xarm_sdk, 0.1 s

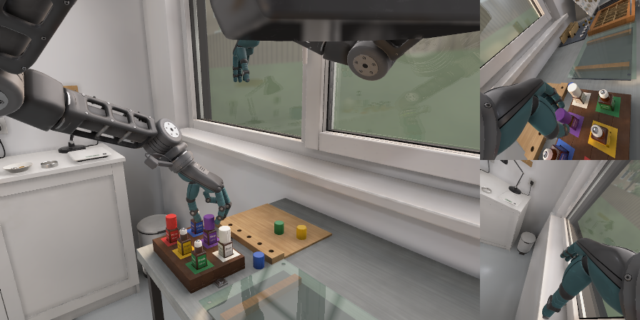R 672 -44 421, 0 0 -100, 100 1 0, 96, tips 15 -12 123, 21 106 124, 4 106 125, -13 107 122. L 365 138 98, 0 1 -100, 36 93 1, 34, tips 15 -22 124, 24 -71 125, 6 -71 125, -10 -40 65. Camera -325 234 432, 93 -25 -27, -26 -96 -3
right.set_servo_cartesian([671.9, -44.2, 420.6, -179.8, 0.0, 90.5])
right.set_gripper_position(850)
right.move_thumb(15.0, -12.0, 123.1)
right.move_index(21.1, 105.7, 124.2)
right.move_middle(4.0, 106.3, 125.3)
right.move_ring(-12.5, 106.7, 121.6)
left.set_servo_cartesian([364.5, 137.9, 98.1, 179.5, -0.2, 158.8])
left.set_gripper_position(301)
left.move_thumb(14.8, -22.0, 124.0)
left.move_index(23.7, -71.0, 125.0)
left.move_middle(6.4, -71.1, 125.4)
left.move_ring(-10.2, -39.9, 65.3)

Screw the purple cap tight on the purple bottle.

right.set_servo_cartesian([671.8, -44.7, 420.5, -179.8, 0.0, 90.4])
left.set_servo_cartesian([362.6, 136.4, 99.1, 180.0, -0.1, 182.8])
left.set_gripper_position(294)
left.move_thumb(14.8, -23.0, 124.0)
left.move_index(23.6, -70.8, 125.8)
left.move_middle(6.3, -71.1, 125.6)
left.move_ring(-10.1, -39.9, 65.5)
